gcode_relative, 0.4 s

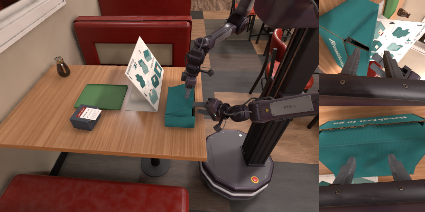R 401 21 151, 14 -1 -99, 7 100 0, 60. L 358 146 156, 72 -56 -41, 48 -2 88, 42. Base. Camera 490 834 835, 5 -72 -69, -100 -3 -4

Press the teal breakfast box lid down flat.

T1 G91 G1 X-11.0 Y0.5 Z-43.0
T2 G91 G1 X61.8 Y64.1 Z23.1 A1.6 B-7.3 C3.5 S31.5
